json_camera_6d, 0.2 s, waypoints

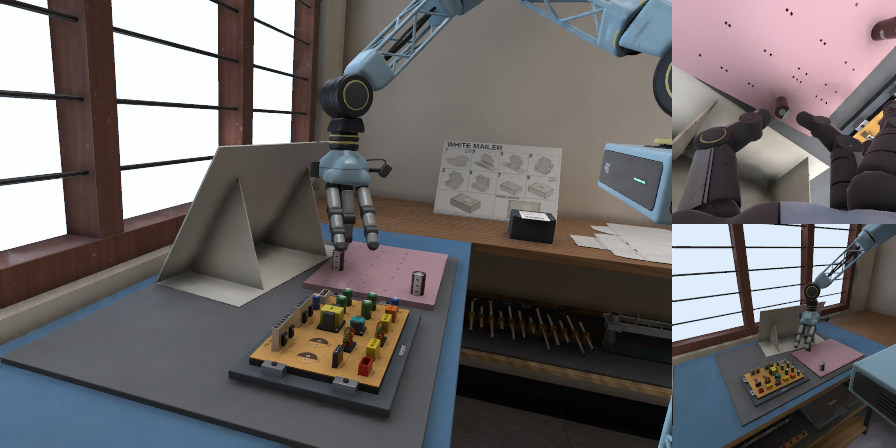R 9 26 920, -4 98 17, 22 17 -96, 33, tips 0 -29 176, 30 124 157, 0 27 178, -30 123 159. Base. Camera 330, 6 -97 -23
{"arm": {"position": [0.009, 0.026, 0.920], "rotation": [0.975, -0.001, 0.223, 0.220, 0.173, -0.960], "gripper": 0.033, "thumb": [0.000, -0.029, 0.176], "index": [0.030, 0.124, 0.157], "middle": [0.000, 0.027, 0.178], "ring": [-0.030, 0.123, 0.159]}, "base": [0.000, 0.000, 0.000]}

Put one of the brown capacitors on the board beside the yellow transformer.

{"arm": {"position": [0.009, 0.026, 0.921], "rotation": [0.976, 0.001, 0.219, 0.215, 0.179, -0.960], "gripper": 0.034, "thumb": [0.000, -0.030, 0.176], "index": [0.030, 0.124, 0.157], "middle": [0.000, 0.028, 0.179], "ring": [-0.030, 0.125, 0.156]}, "base": [0.000, 0.000, 0.000]}
